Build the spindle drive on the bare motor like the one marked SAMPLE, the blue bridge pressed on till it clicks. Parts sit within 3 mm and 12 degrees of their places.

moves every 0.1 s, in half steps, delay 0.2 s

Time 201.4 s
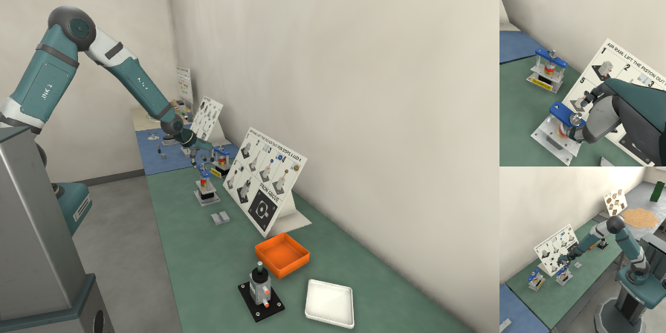C525 R449607495489598519587500550034t515513624i515581625m506543573e393488428

R465440463488482492500i500515498
R466458465488482492500
R474472477491486495500
R486486489495492498500
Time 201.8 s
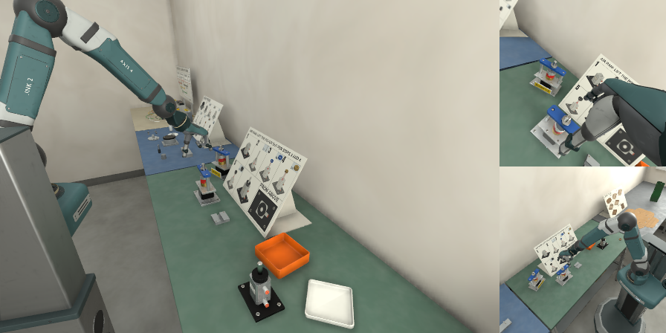C525 R445592491492599513582499557069t515490624i515603624m506544574e383480418

hold
hold
hold
hold
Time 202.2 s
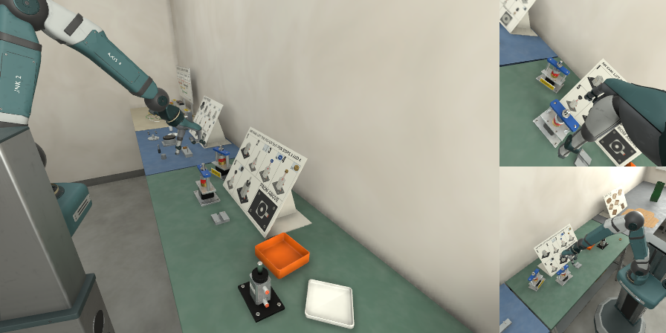C525 R441588487494599509578499562071t515488623i515604624m506544574e379478414

hold
hold
hold
hold
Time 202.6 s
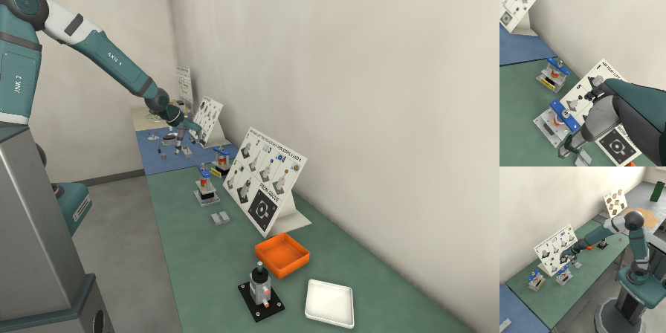C525 R441588487494599509578500562071t515488623i515604624m506544574e379478414

hold
hold
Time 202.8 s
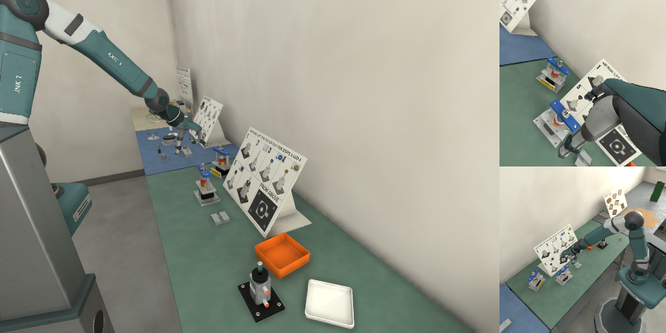C525 R441588487494599509578500562071t515488623i515604624m506544574e379478414

hold
hold
hold
hold
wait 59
done
